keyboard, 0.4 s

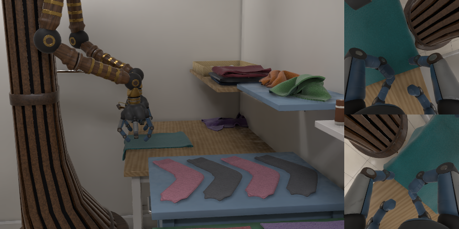R -179 490 1816, 2 100 10, 100 -3 9, 62, tips 0 -39 177, 34 0 132, 0 42 179, -34 0 133. L -193 492 2036, 1 99 -12, -88 -5 -46, 62, tips 0 39 177, 34 0 132, 0 -42 179, -34 0 132. Camera 1282, 0 20 98, 100 1 0

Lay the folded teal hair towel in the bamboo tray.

R> d11 f3 w7 k1 x1 L> d10 f2 i1 e12 l2 x1
